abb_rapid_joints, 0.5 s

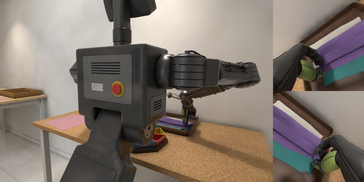R joints 88 32 -111 100 -136 58 -91, 539 -96 53, 0 6 -100, 100 1 0, 16, tips 15 31 124, 24 62 125, 6 62 125, -10 40 66, -21 39 59. L joints 46 28 -52 98 27 -78 51, 553 112 52, -1 -7 -100, -100 1 0, 16, tips 15 -31 124, 24 -62 126, 6 -63 125, -10 -40 66, -21 -40 59. Torso joints 415. Base. Camera -444 -347 386, 84 52 -14, 52 -85 1
T_ROB_R: MoveAbsJ [88.3,32.0,-111.4,100.3,-136.3,57.6,-90.7], vmax, fine, tool0;
T_ROB_R: g_MoveTo 15.9;
T_ROB_R: Set_thumb [15.1,31.1,124.2];
T_ROB_R: Set_index [23.6,61.9,125.3];
T_ROB_R: Set_middle [6.1,62.1,125.4];
T_ROB_R: Set_ring [-10.0,40.4,65.9];
T_ROB_R: Set_little [-21.4,38.7,59.3];
T_ROB_L: MoveAbsJ [45.8,27.9,-51.8,97.6,26.7,-78.5,50.9], vmax, fine, tool0;
T_ROB_L: g_MoveTo 16.0;
T_ROB_L: Set_thumb [15.0,-31.3,124.4];
T_ROB_L: Set_index [24.0,-62.0,125.5];
T_ROB_L: Set_middle [6.2,-62.6,125.0];
T_ROB_L: Set_ring [-9.8,-39.8,66.3];
T_ROB_L: Set_little [-21.4,-39.6,59.2];
Set_torso [415.2];
Set_base [0.0,0.0,0.0];

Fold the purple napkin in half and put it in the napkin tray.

T_ROB_R: MoveAbsJ [91.7,32.9,-110.1,102.0,-132.2,59.5,-92.9], vmax, fine, tool0;
T_ROB_R: g_MoveTo 16.0;
T_ROB_R: Set_thumb [15.1,31.1,124.0];
T_ROB_R: Set_index [23.7,61.8,125.9];
T_ROB_R: Set_middle [6.5,62.7,125.8];
T_ROB_R: Set_ring [-10.1,40.5,65.5];
T_ROB_R: Set_little [-21.1,38.7,59.3];
T_ROB_L: MoveAbsJ [47.8,28.4,-50.3,100.3,28.1,-82.1,50.7], vmax, fine, tool0;
T_ROB_L: Set_thumb [14.9,-31.2,123.8];
T_ROB_L: Set_index [24.2,-62.6,125.2];
T_ROB_L: Set_middle [6.2,-63.6,125.6];
T_ROB_L: Set_ring [-9.8,-39.9,66.4];
T_ROB_L: Set_little [-20.9,-39.7,58.3];
Set_base [0.1,-0.1,0.0];
